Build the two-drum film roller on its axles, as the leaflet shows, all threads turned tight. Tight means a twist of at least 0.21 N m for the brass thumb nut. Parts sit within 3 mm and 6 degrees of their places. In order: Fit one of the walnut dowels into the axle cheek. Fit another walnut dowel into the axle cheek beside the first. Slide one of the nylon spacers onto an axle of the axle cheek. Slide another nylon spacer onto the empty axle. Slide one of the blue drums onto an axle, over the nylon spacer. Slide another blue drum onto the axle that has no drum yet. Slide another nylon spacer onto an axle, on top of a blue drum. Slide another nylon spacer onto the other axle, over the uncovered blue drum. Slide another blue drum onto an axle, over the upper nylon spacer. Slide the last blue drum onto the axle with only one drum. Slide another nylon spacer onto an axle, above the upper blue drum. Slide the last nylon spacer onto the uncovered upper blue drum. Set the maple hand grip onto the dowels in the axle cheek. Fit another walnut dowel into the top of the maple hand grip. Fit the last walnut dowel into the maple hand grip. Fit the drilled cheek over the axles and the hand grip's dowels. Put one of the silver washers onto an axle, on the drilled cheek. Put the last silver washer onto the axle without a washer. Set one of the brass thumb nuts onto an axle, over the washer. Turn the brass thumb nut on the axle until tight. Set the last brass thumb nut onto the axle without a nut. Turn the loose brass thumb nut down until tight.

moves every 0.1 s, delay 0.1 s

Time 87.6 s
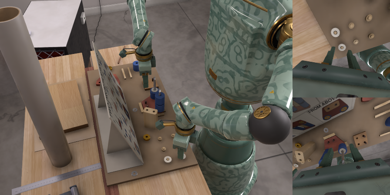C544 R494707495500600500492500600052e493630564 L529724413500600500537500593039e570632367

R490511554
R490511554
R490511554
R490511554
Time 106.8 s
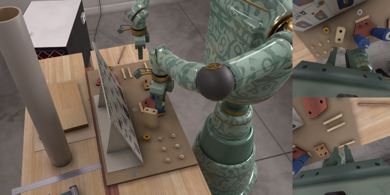C544 R489710542500600500492500600020e514626604 L510699458500600500537500593027e538619399

L496490541
L497495530
L499498519
L500499508
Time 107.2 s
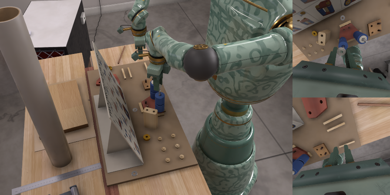C544 R489710542500600500492500600020e514626604 L509696473500600499537500593027e534617409

hold
hold
hold
L504506497
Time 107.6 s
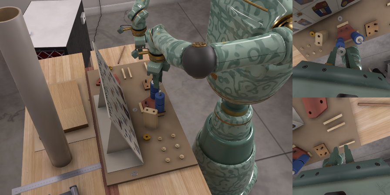C544 R489710542500600500492500600020e514626604 L509695475500600500537500593027e533617411

L507511495
L506511495
L503508498
L501507500
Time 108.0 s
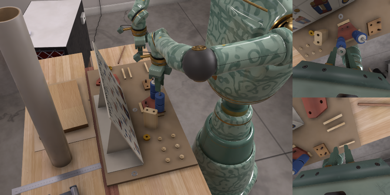C544 R489710542500600500492500600020e514626604 L510699473500600500537500593027e534619409

L500507500
L500508500
L500509500
L501511500
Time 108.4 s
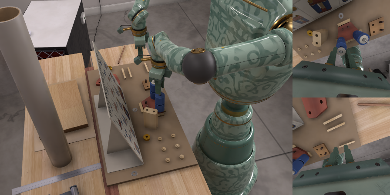C544 R489710542500600500492500600020e514626604 L510702473500600500537500593027e534622410

L501513500
L500511500
L500508500
hold
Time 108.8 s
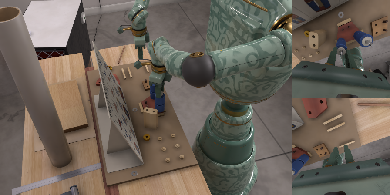C544 R489710542500600500492500600020e514626604 L510708473500600500537500593027e534626410

L501501500
hold
hold
L500501499500500500510
L500501499500500500508
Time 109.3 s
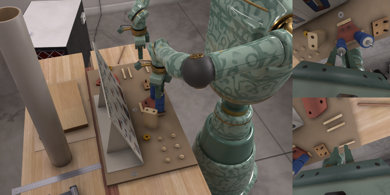C544 R489710542500600500492500600020e514626604 L511708473500600500537500593027e534626410

L501501500
hold
L500498500
L500493500
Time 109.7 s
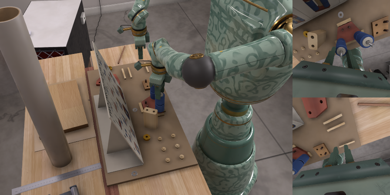C544 R489710542500600500492500600020e514626604 L511708473500600500537500593035e534626410

L500484499500500500507
L500475498
L498473493500499500500
L494478486
